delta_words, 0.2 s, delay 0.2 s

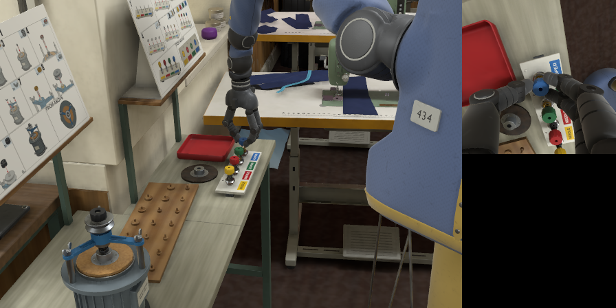R 5 855 1860, 0 100 0, 85 0 -53, 16, tips 0 -20 175, 15 16 177, -15 21 177. Base. Camera 936, -2 44 90, 100 4 0

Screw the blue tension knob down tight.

R left 1 up 1 tipaway 1 cw 48 close 15t500520491i500483493m500482493 B500500500
